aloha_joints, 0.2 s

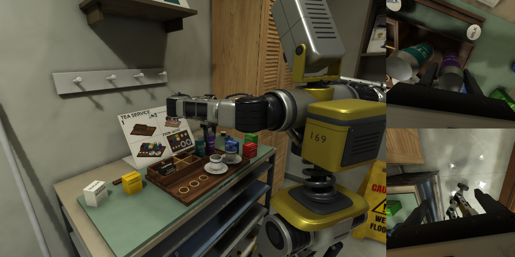R joints 126 95 -114 130 -85 101 -89, 289 -369 197, 0 0 -100, -81 -58 0, 110. L joints 88 33 -94 86 89 -85 84, 500 151 115, 0 0 -100, 52 -86 0, 60. Torso joints 456. Base. Camera -416 545 501, 90 -30 -31, -32 -95 -4
[1.536, 0.574, -1.637, 1.495, 1.547, -1.484, 1.468, 0.54, 2.206, 1.654, -1.995, 2.271, -1.477, 1.764, -1.556, 1.00, 0.456, 0.000, 0.000, 0.000]

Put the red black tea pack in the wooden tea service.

[1.584, 0.578, -1.604, 1.503, 1.582, -1.544, 1.469, 0.54, 2.207, 1.655, -1.995, 2.272, -1.478, 1.764, -1.556, 1.00, 0.456, 0.000, 0.000, 0.000]
